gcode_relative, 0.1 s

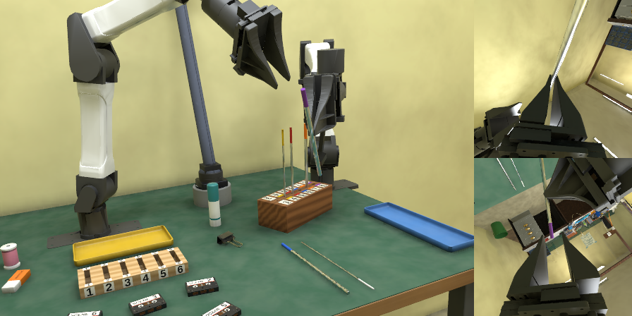R 313 41 1099, 68 38 -63, -15 91 38, 29. L 345 90 1002, 68 -73 -6, 73 68 2, 7. Camera 987 -324 1137, -90 37 -23, 39 92 -6

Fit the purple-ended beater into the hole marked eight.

T1 G91 G1 X0.0 Y0.0 Z0.0 A0.0 B0.0 C0.0 S28.4
T2 G91 G1 X-3.0 Y-0.6 Z3.5 A-0.4 B-1.5 C-0.8 S0.0
